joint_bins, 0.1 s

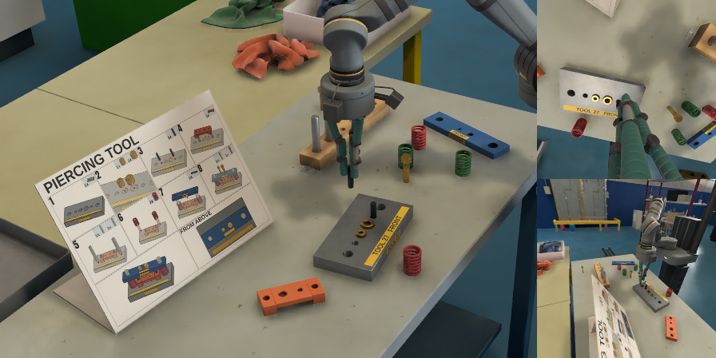R joints 6 -54 32 87 -20 72 -37, 482 285 128, 0 -1 -100, 91 -41 0, 10. Torso joints 764. Base. Camera -315 1513 1081, 53 -65 -55, -80 -59 -8

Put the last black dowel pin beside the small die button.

122 125 132 127 129 124 138 0 128 128 128 128
